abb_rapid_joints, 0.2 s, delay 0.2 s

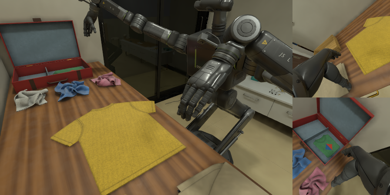R joints 132 58 -82 31 -119 98 -138, 510 -672 301, 11 32 -94, 32 -91 -27, 96, tips 15 -12 123, 21 106 124, 4 106 125, -13 107 122, -28 104 102. L joints 96 60 -53 119 73 -98 51, 486 264 212, 0 0 -100, -100 0 0, 96, tips 15 12 123, 21 -106 124, 4 -106 125, -13 -107 122, -28 -104 102. Torso joints 168. Base. Camera 823 513 471, -47 -72 -51, -84 55 0
T_ROB_R: MoveAbsJ [131.7,57.7,-81.7,31.5,-118.7,98.3,-137.5], vmax, fine, tool0;
T_ROB_R: g_MoveTo 96.0;
T_ROB_R: Set_thumb [15.0,-12.0,123.1];
T_ROB_R: Set_index [21.1,105.7,124.2];
T_ROB_R: Set_middle [4.0,106.3,125.3];
T_ROB_R: Set_ring [-12.5,106.7,121.6];
T_ROB_R: Set_little [-28.1,104.4,102.2];
T_ROB_L: MoveAbsJ [95.6,60.4,-52.9,118.8,72.6,-98.4,50.7], vmax, fine, tool0;
T_ROB_L: g_MoveTo 96.0;
T_ROB_L: Set_thumb [15.1,12.0,123.1];
T_ROB_L: Set_index [21.1,-105.7,124.2];
T_ROB_L: Set_middle [4.0,-106.2,125.3];
T_ROB_L: Set_ring [-12.5,-106.9,121.5];
T_ROB_L: Set_little [-28.1,-104.4,102.2];
Set_torso [168.3];
Set_base [0.0,0.0,0.0];

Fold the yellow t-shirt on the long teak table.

T_ROB_R: MoveAbsJ [129.1,64.5,-80.1,51.9,-115.3,102.1,-130.2], vmax, fine, tool0;
T_ROB_R: g_MoveTo 77.3;
T_ROB_R: Set_thumb [15.1,2.8,124.2];
T_ROB_R: Set_index [21.0,90.4,125.5];
T_ROB_R: Set_middle [4.0,91.2,125.3];
T_ROB_R: Set_ring [-12.5,91.7,121.7];
T_ROB_R: Set_little [-28.1,96.0,106.4];
T_ROB_L: MoveAbsJ [94.4,60.1,-53.4,119.9,71.4,-97.6,51.9], vmax, fine, tool0;
T_ROB_L: g_MoveTo 77.2;
T_ROB_L: Set_thumb [15.2,-2.8,124.2];
T_ROB_L: Set_index [21.0,-90.3,125.5];
T_ROB_L: Set_middle [4.0,-91.1,125.3];
T_ROB_L: Set_ring [-12.5,-91.6,121.6];
T_ROB_L: Set_little [-28.1,-96.0,106.4];
Set_base [0.0,-0.1,0.0];
